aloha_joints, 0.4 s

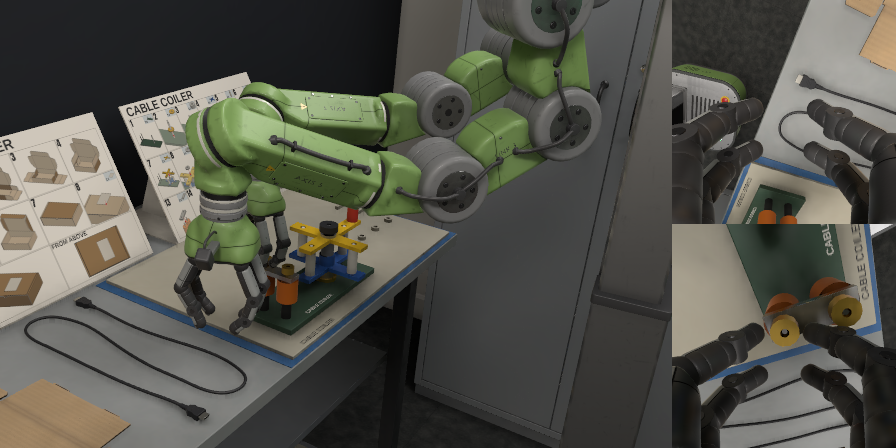R joints -45 33 16 48 139 119 30, 471 194 126, 0 0 -100, -90 43 0, 28, tips 19 -22 147, 18 22 147, -18 21 147, -18 -21 147. L joints 40 -19 68 62 125 142 -83, 382 453 177, 1 -1 -100, 98 22 0, 32, tips 19 24 147, 18 -23 146, -18 -24 147, -18 24 146. Torso joints 838. Base. Camera -95 1259 737, 34 -85 -41, -91 -40 7
[0.707, -0.338, 1.180, 1.082, 2.179, 2.483, -1.451, 0.25, 0.019, 0.024, 0.147, 0.018, -0.023, 0.146, -0.018, -0.024, 0.147, -0.018, 0.024, 0.146, -0.786, 0.585, 0.274, 0.830, 2.433, 2.083, 0.521, 0.22, 0.019, -0.022, 0.147, 0.018, 0.022, 0.147, -0.018, 0.021, 0.147, -0.018, -0.021, 0.147, 0.838, 0.000, 0.000, 0.000]

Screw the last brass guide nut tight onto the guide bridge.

[0.706, -0.337, 1.179, 1.081, 2.179, 2.483, -1.451, 0.25, 0.019, 0.024, 0.147, 0.018, -0.024, 0.146, -0.018, -0.025, 0.146, -0.018, 0.024, 0.147, -0.804, 0.519, 0.358, 0.810, 2.431, 2.084, -0.178, 0.22, 0.019, -0.022, 0.146, 0.018, 0.022, 0.147, -0.018, 0.020, 0.146, -0.018, -0.021, 0.146, 0.838, 0.000, 0.000, 0.000]
